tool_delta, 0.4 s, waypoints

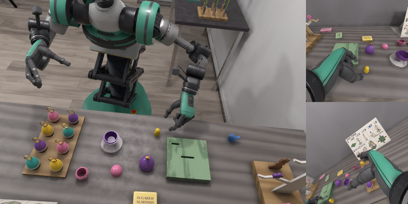R -297 500 516, 78 33 -53, -56 -2 -83, 96, tips 15 -12 123, 21 106 124, 4 106 125, -13 107 122, -28 104 102. L 123 665 446, -54 83 -15, -27 0 96, 29, tips 15 -16 124, 15 -77 125, 6 -44 75, -10 -40 66, -21 -39 59. Camera 750, 7 77 63, 100 -9 0

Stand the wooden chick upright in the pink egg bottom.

R500500500 L504500522500500500491t500493500i500506500m500500500r500500500l500500500
